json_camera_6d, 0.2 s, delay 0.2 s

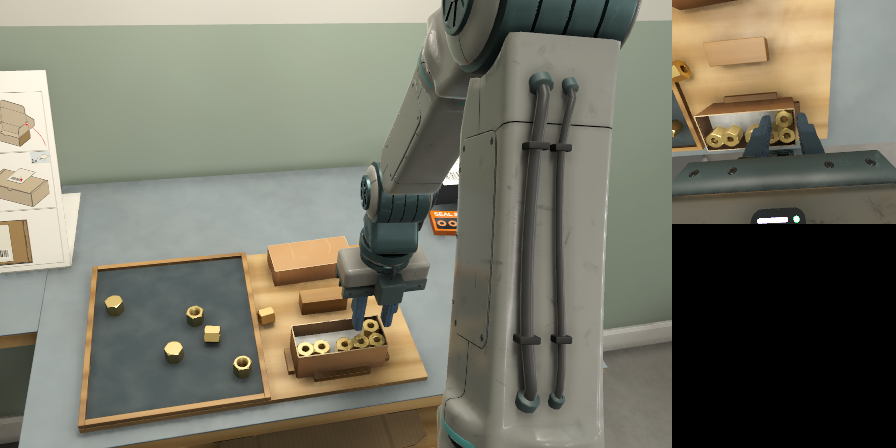R 50 131 841, -9 75 65, 97 -8 23, 31. Base. Camera 1509, 9 -76 -65
{"arm": {"position": [0.050, 0.131, 0.841], "rotation": [-0.229, -0.652, 0.723, 0.969, -0.084, 0.232], "gripper": 0.031}, "base": [0.000, 0.000, 0.000]}

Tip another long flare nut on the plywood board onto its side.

{"arm": {"position": [0.047, 0.120, 0.830], "rotation": [-0.206, -0.639, 0.741, 0.975, -0.066, 0.213], "gripper": 0.036}, "base": [0.000, 0.000, 0.000]}
